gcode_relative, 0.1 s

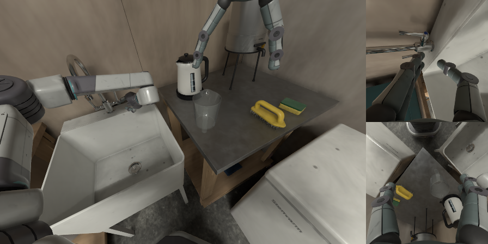R 484 25 1246, 2 0 -100, 0 100 0, 126, tips 0 -75 146, 12 74 147, -12 74 147. L 615 551 956, 12 91 -41, -6 -40 -91, 25, tips 0 30 145, 12 -13 156, -12 -13 156. Camera 203 30 1339, 66 28 -70, 32 -94 -7

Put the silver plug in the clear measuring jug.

T1 G91 G1 X-0.3 Y-5.1 Z-0.6 A0.1 B-0.4 C0.0 S126.1
T2 G91 G1 X-10.3 Y-9.7 Z-14.6 A-3.2 B0.9 C-2.3 S24.9
T2 M100 (thumb) 0.0 -0.9 0.0
